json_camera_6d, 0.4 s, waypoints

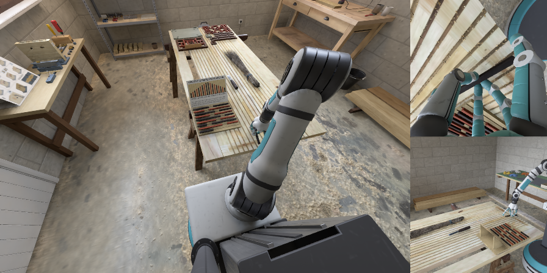R 341 -26 910, 2 48 88, -99 10 -3, 11, tips 0 -13 146, 89 -29 145, 7 11 146, -9 11 145, -90 -29 145. Base. Head -15 56. Camera 1538, 0 -56 -83
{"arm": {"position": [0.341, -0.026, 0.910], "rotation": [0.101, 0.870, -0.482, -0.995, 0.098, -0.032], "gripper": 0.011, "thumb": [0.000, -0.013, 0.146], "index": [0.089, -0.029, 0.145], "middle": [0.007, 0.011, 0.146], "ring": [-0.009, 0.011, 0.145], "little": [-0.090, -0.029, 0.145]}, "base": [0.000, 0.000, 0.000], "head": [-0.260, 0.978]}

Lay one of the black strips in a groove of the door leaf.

{"arm": {"position": [0.357, -0.011, 0.917], "rotation": [0.237, 0.849, -0.472, -0.971, 0.215, -0.101], "gripper": 0.000, "thumb": [0.000, -0.005, 0.141], "index": [0.089, -0.029, 0.145], "middle": [0.005, 0.004, 0.143], "ring": [-0.007, 0.005, 0.142], "little": [-0.089, -0.029, 0.145]}, "base": [0.000, 0.000, 0.000], "head": [-0.257, 0.978]}
